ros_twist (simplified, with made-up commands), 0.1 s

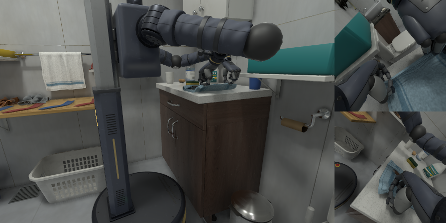R 370 -93 894, 0 4 -100, 5 100 4, 0, tips 17 40 106, 19 54 107, 7 45 62, -10 43 56, -22 42 51. L 536 -101 892, 0 3 -100, 5 100 3, 0, tips 18 -39 106, 19 -55 107, 7 -45 62, -10 -43 56, -22 -41 51. Base. Camera -173 -810 1000, 40 88 -26, 91 -42 -3

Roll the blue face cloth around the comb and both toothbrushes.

right_twist: {linear: {x: 0.008, y: 0.041, z: 0.077}, angular: {x: -0.18, y: -0.01, z: -0.04}}
right_gripper: {position: 0.000}
right_thumb: {thumb_x: 0.000, thumb_y: 0.000, thumb_z: 0.000}
right_index: {index_x: 0.000, index_y: 0.000, index_z: 0.000}
right_middle: {middle_x: 0.000, middle_y: 0.000, middle_z: 0.000}
right_ring: {ring_x: 0.000, ring_y: 0.000, ring_z: 0.000}
right_little: {little_x: 0.000, little_y: 0.000, little_z: 0.000}
left_twist: {linear: {x: 0.000, y: 0.045, z: 0.075}, angular: {x: -0.16, y: 0.01, z: 0.02}}
left_gripper: {position: 0.000}
left_thumb: {thumb_x: 0.000, thumb_y: 0.000, thumb_z: 0.000}
left_index: {index_x: 0.000, index_y: 0.000, index_z: 0.000}
left_middle: {middle_x: 0.000, middle_y: 0.000, middle_z: 0.000}
left_ring: {ring_x: 0.000, ring_y: 0.000, ring_z: 0.000}
left_little: {little_x: 0.000, little_y: 0.000, little_z: 0.000}
cmd_vel: {linear: {x: 0.000, y: 0.000}, angular: {z: 0.00}}
